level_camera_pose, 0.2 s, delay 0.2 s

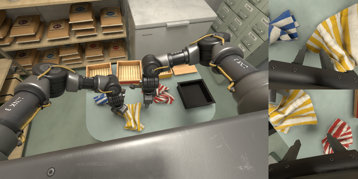R 72 686 313, 0 100 0, -1 0 100, 79. L -94 765 268, 0 100 0, 82 0 -57, 40. Camera 808, 0 87 49, 100 0 0
R518671328500600500499500600079 L476691317500600500582500443040

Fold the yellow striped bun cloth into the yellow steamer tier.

L476695317500600500583500444040
